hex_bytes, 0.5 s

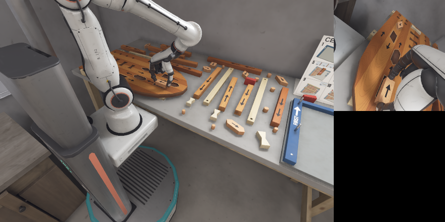R -33 481 741, 0 100 1, -83 0 55, 41, tips 21 24 177, 21 107 178, 9 64 89, -14 60 80, -31 59 73. Base. Camera 1409, -1 69 73, 100 1 0

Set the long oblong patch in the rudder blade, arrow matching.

7FD802821800800800CF8800800800800800800800800800800800800800800800800800800
